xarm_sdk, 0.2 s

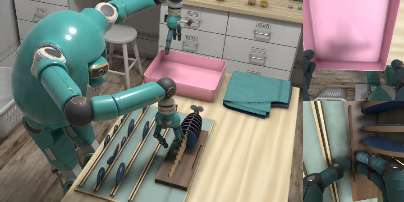R 533 -240 65, 13 -2 -99, 99 1 13, 9, tips 0 -13 145, 12 13 146, -12 13 146. L 372 287 189, 1 0 -100, 0 -100 0, 126, tips 0 75 145, 12 -74 147, -12 -74 147. Base. Camera 830 -1384 1062, -25 78 -57, 94 33 4
right.set_servo_cartesian([533.4, -240.0, 64.7, 172.7, 1.4, 90.1])
right.set_gripper_position(62)
right.move_thumb(0.0, -13.5, 144.7)
right.move_index(11.5, 12.7, 146.4)
right.move_middle(-11.5, 12.9, 146.4)
left.set_servo_cartesian([372.5, 287.3, 189.3, -179.9, -0.3, -0.1])
left.set_gripper_position(850)
left.move_thumb(0.0, 75.1, 145.4)
left.move_index(11.5, -74.0, 146.6)
left.move_middle(-11.5, -74.0, 146.6)
base.move(0.0, 0.0, 0.0)

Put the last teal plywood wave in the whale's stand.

right.set_servo_cartesian([532.6, -239.8, 66.7, 172.8, 1.3, 90.2])
right.set_gripper_position(83)
right.move_thumb(0.0, -15.5, 145.6)
right.move_index(11.5, 14.0, 146.4)
right.move_middle(-11.5, 14.2, 146.4)
left.set_servo_cartesian([372.7, 287.5, 189.0, -179.9, -0.3, -0.1])
base.move(-0.1, 0.0, 0.0)
